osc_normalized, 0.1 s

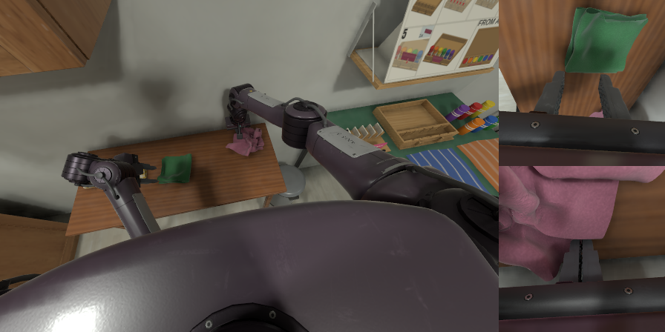R 666 -65 775, 28 0 -96, 0 100 0, 2. L 433 290 891, 25 -33 -91, 97 2 26, 40. Base. Head -12 63. Camera 117 -12 1457, 44 -9 -89, -20 -98 0

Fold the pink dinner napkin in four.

[0.005, -0.010, 0.000, 0.000, 0.000, 0.000, 0.93, 0.000, 0.000, 0.000, 0.000, 0.000, 0.000, 0.28, 0.000, 0.000, 0.000, 0.000, 0.000]
